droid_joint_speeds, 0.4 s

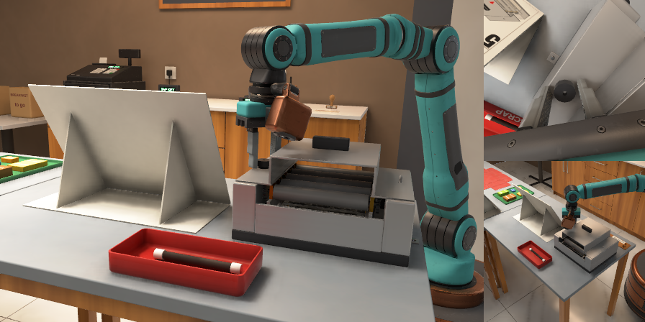R joints 6 17 80 0 83 -83, 822 -84 108, 0 0 -100, -97 23 0, 39. Camera 1440 533 296, -65 -73 -21, -75 67 3

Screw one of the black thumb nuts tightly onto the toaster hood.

[0.00, 0.00, 0.01, 0.00, -0.02, -1.97, 0.65]
